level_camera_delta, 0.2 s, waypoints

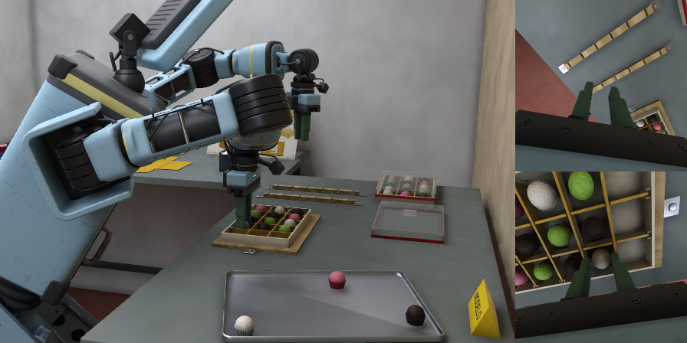R -28 422 1392, 0 100 0, -28 0 -96, 31. L 127 287 1769, 0 100 0, 48 0 -88, 25. Base. Camera 458, 0 22 98, 100 -1 0

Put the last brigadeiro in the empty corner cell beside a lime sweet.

R501487498 L500500500500500500500
